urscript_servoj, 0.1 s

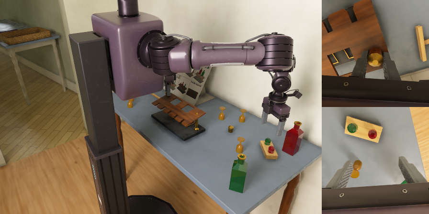R joints 99 46 -121 83 -67 9 -40, 529 -313 170, 0 0 -100, -24 -97 0, 86. L joints 90 64 -115 120 -68 -12 124, 360 260 140, -1 -1 -100, 34 94 -1, 27. Torso joints 818. Base. Camera -307 -869 780, 42 76 -49, 87 -49 -3
servoj([1.7208, 0.8095, -2.1032, 1.4456, -1.1643, 0.1539, -0.6924]) # right
rq_move(56) # right
servoj([1.5653, 1.1114, -2.0002, 2.0905, -1.1887, -0.2018, 2.1620]) # left
rq_move(192) # left
set_torso([0.818])
set_base([0.000, 0.000, 0.0000])

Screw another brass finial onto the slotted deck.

servoj([1.6929, 0.6695, -2.1449, 1.4490, -1.0805, 0.1535, -0.8823]) # right
rq_move(81) # right
servoj([1.5621, 1.1093, -2.0016, 2.0871, -1.1843, -0.2045, 2.1606]) # left
rq_move(255) # left
set_torso([0.819])
